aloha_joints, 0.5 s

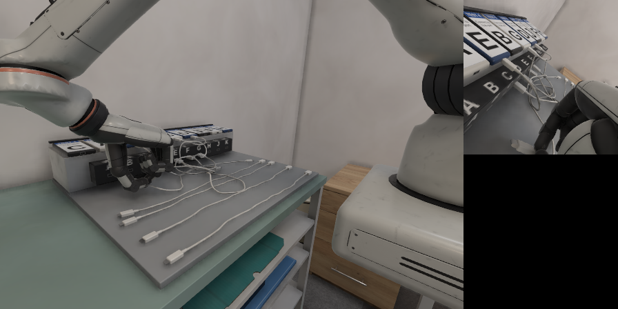R joints -42 49 81 -70 104 111, 573 239 38, 3 -21 -98, 7 -97 21, 0, tips 21 55 155, 27 72 157, 9 62 97, -14 58 86, -31 57 78. Torso joints 507. Base. Camera 123 486 254, 62 -74 -27, -76 -65 5
[-0.725, 0.860, 1.409, -1.223, 1.808, 1.929, 0.00, 0.021, 0.055, 0.155, 0.027, 0.072, 0.157, 0.009, 0.062, 0.097, -0.014, 0.058, 0.086, -0.031, 0.057, 0.078, 0.507, 0.000, 0.000, 0.000]

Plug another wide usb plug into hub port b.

[-0.705, 0.815, 1.498, -1.097, 1.579, 1.950, 0.00, 0.026, 0.064, 0.151, 0.028, 0.064, 0.152, 0.009, 0.062, 0.097, -0.014, 0.058, 0.086, -0.030, 0.057, 0.078, 0.507, 0.000, 0.000, 0.000]
